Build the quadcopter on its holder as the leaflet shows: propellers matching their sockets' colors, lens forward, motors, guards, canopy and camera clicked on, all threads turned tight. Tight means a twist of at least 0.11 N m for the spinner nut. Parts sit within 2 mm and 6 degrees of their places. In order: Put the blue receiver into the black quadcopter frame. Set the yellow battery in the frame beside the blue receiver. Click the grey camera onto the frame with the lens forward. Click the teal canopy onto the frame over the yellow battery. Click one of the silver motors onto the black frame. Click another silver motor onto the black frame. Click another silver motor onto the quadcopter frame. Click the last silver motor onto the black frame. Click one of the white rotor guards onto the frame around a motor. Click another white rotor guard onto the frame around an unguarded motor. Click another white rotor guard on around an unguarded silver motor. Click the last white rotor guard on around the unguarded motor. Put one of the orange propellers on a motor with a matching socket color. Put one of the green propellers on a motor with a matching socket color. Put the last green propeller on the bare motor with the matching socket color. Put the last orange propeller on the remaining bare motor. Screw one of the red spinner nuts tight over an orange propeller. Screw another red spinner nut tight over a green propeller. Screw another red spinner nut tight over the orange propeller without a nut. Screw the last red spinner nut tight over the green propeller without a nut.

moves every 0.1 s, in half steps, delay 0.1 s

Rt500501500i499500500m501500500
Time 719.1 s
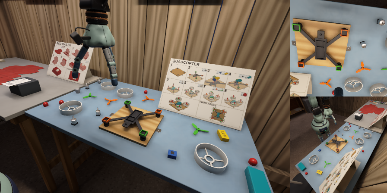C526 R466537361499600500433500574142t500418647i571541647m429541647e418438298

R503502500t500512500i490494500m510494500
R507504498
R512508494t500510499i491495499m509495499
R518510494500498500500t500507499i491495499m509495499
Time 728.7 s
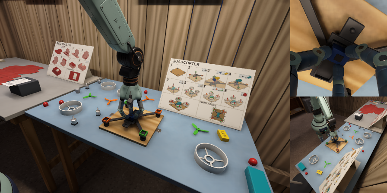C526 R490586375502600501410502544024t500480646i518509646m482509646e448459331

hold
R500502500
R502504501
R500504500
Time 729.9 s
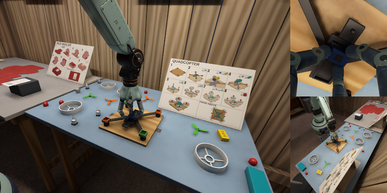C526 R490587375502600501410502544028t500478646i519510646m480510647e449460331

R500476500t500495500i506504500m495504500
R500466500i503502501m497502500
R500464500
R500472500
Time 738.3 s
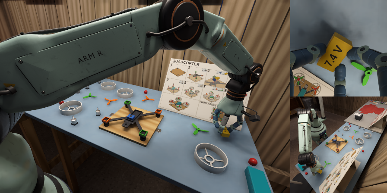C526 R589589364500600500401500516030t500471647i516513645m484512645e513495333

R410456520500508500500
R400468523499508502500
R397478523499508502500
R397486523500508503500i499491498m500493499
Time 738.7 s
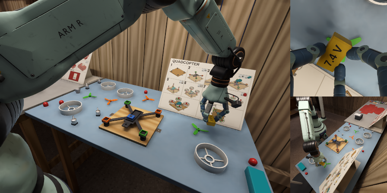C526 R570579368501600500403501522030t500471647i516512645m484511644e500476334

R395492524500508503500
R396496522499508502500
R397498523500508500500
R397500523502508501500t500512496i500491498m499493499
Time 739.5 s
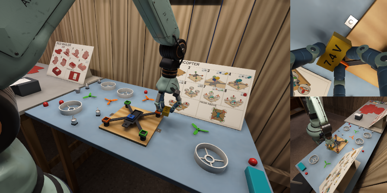C526 R524577379501600500406501535030t500470647i517511645m484511645e474457335

R401506521502508501500
R411508519502506501500
R425508517500506503500
R443510514
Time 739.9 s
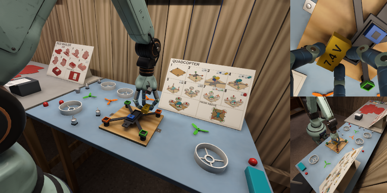C526 R503579383501600500408501540030t500470647i517511645m484511645e465453335

R464510510500502500500
R478508505500502500500
R489506501
R496506502
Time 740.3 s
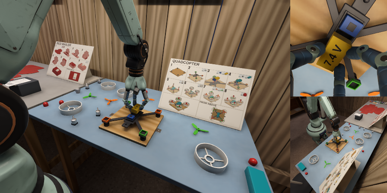C526 R494581386501600500409501542030t500470647i517511645m484511645e462453337

R499504502502500501500
hold
hold
R497506500497500498500
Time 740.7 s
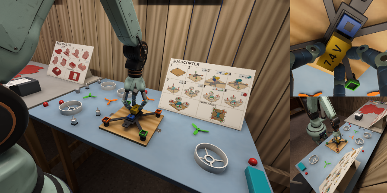C526 R493582386500600500409500542030t500470647i517511645m484511645e462453337

R496514502495500493500
R498514503495498493500
R499510502
R500508500498500499500
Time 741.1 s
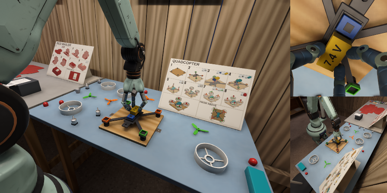C526 R493584386503600497409504542030t500470647i517511645m484511645e462454339

R500506500
R500508500
R500510500
hold
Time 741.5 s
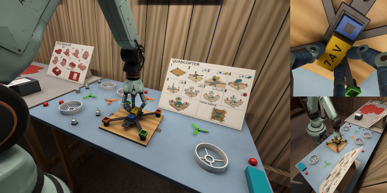C526 R493586386504600497409505542030t500470647i517511645m484511645e462455340

hold
hold
R500502500
hold
R500504500
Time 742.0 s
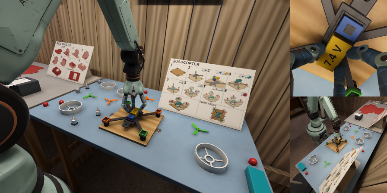C526 R493587386504600497409505542030t500470647i517511645m484511645e463456341

R500504500
hold
hold
R500502500t500510497i499496499m500496500
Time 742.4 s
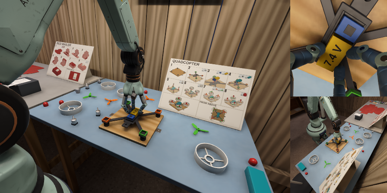C526 R493587386504600497409505542030t500470647i517511645m484511645e463456341

Rt500503499i500498500m500498500
Rt500499500i501500500m499500500
R500498500t500497500i503501500m497501500
R500484500t500495500i505502500m495502500
R496470502500498500500t500493499i513506501m487506501
R481460511500490500500t500496499i511505501
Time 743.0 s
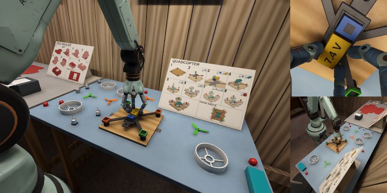C526 R493585386504600497409505542039t500465647i520513645m481513645e462455341

R466456524500482500500t500501500m492504501
R446464539499474502500m496501501
R432476548499466502500
R425486553499464502500
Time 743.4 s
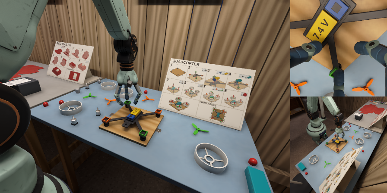C526 R483577393504600497404505526053t500465647i529518646m471517646e457452338

R422490553498464503500
R421494555499462504500i501500501
R424498554500464503500
R422502553500464503500
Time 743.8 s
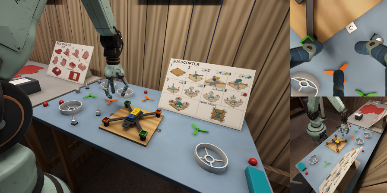C526 R466575405504600497400504498054t500465647i530518647m470517647e452453342

R422502553500464503500
R422504553500462503500
R424506554500462503500
R424506554500464503500
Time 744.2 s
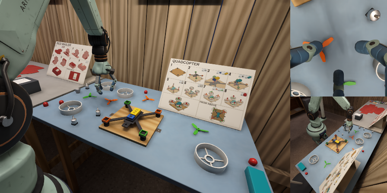C526 R449576416503600497405502470054t500465647i531518647m470517647e446457349

R422506553500464503500
R422508553502464504500
R424508554502464504500
R424510554502462501500
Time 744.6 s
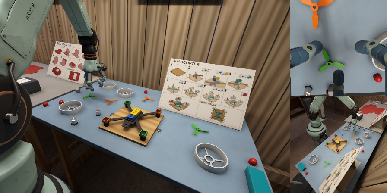C526 R432577428502600498417501445054t500465647i531518647m470517647e439464357

R421510555502462501500
R422512553500464503500
R424514554500464503500
R425518553502464501500
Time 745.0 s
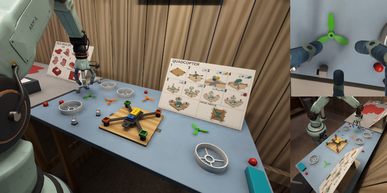C526 R415579440501600498435499424054t500465647i531518647m470517647e431473365

R426520551502464501500
R437524544502468501500
R449526536503474502500
R466526524503480502500
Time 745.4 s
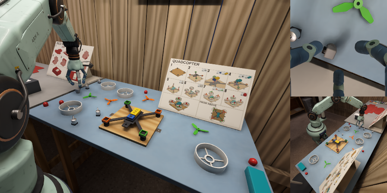C526 R400584451501600499457499410054t500465647i531518647m470517647e422487373

R478524515502486501500
R488518508502492501500
R498510503502496501500
R502502501500498500500
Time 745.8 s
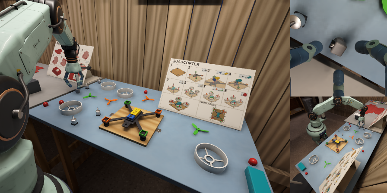C526 R396589454500600500466500406054t500465647i531518647m470517647e419495376

hold
R500500500
hold
R500502500t500506500i495497500m504498500
R500512503
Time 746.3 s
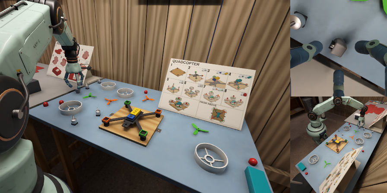C526 R396589454500600499467500406054t500465647i530518647m470517647e419495376

R502524504m504498500
R500532503t500504499i495497499m504497499
R500532500t500501500i499499500m502499500
R500520500
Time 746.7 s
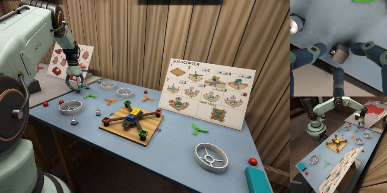C526 R396594455500600499467499406041t500472646i524514647m475514646e418498377

R500508500t500499500
R500504500
hold
hold
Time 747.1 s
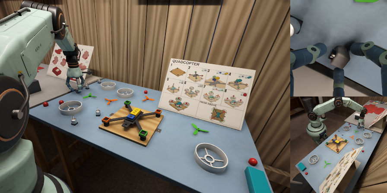C526 R396596455500600500466500406041t500471646i525514647m475514646e418499378

hold
Rt500505500i495497500m504498500
hold
Rt500505500i495497500m504497500
Rt500505500i495497500m504497500
Rt500505500i495497500m504497500
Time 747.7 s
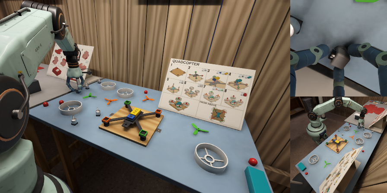C526 R396596455500600500466500406032t500476646i520512647m479512647e418499378

Rt500505500i495497500m504498500
Rt500502499i496498498m503499499
Rt500505497i491495495m508496496
Rt500509495i487492492m513493493
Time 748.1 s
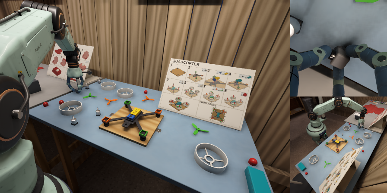C526 R396596455500600500466500406026t500479647i518510648m481511647e418499378

Rt500510496i486492493m514492493
R500492500t500510496
R501476498m513493494
R506458492502512501500
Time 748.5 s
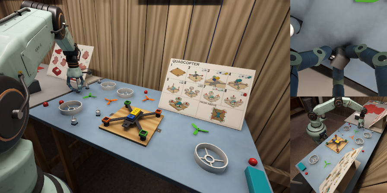C526 R396596455500600499466500406024t500480646i517509646m482510646e418499378

R518442481502532501500
R536438465500550500500
R555444447500564500500
R568456434500574500500
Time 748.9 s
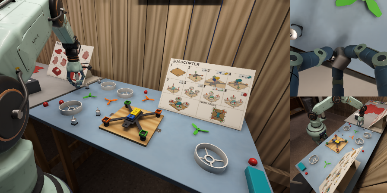C526 R400585450500600501447500415022t500482645i517508646m482509646e422487373

R573468427497576500500t500507497i486495493m514495493
R574476426497576500500
R575484424497576500500
R575490424499576502500
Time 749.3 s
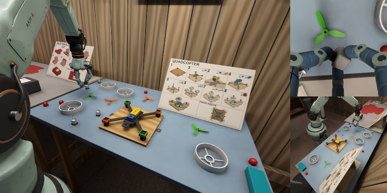C526 R416577435500600501409500458022t500482645i517508646m482509646e431469361

R578494424500576500500
R578496424498576499500
R576498423497576500500
R576500423497574500500
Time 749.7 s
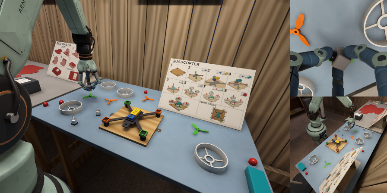C526 R432575418500600501401500515022t500482645i517508646m482509646e440457350

R579500422498576499500
R578502424498576499500i485496493m515496494
R575504424500576500500
R575504424500576500500
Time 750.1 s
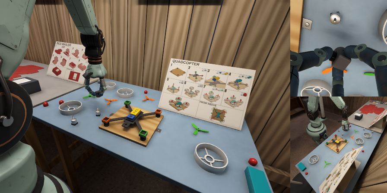C526 R449575401500600500425500566022t500482645i516509646m482509646e446451339

R575504424497574500500
R575506424497574500500
R578508424498576499500
R573508427498572499500
